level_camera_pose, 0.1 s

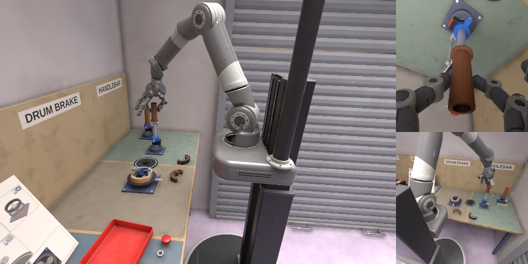R -248 353 1212, -17 94 29, -89 -2 -45, 28, tips 0 -27 175, 30 95 176, 0 24 178, -30 94 176. Base. Camera 636, 1 38 93, 100 -4 0
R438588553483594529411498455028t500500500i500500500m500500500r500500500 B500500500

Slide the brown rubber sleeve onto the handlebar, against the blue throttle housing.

R438589553483594529411498455013t500512497i500500499m500482494r500501499
